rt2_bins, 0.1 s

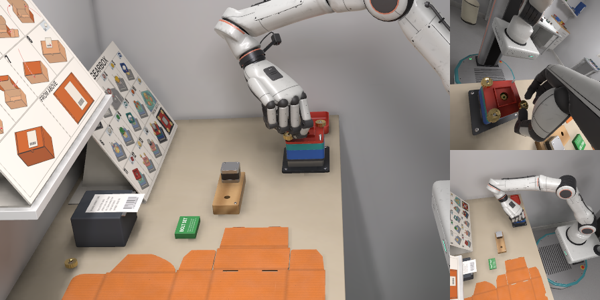R 513 -204 887, -2 4 -100, -71 71 4, 14, tips 24 42 154, 24 92 157, 9 62 102, -14 58 88, -31 55 82. Base. Camera 423 1433 1677, 13 -89 -44, -99 -11 -9

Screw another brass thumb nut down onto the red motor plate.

0 127 128 129 127 128 170 228 128 128 128 128 128 128 128 128 128 128 128 129 128 128 128 128 128 128
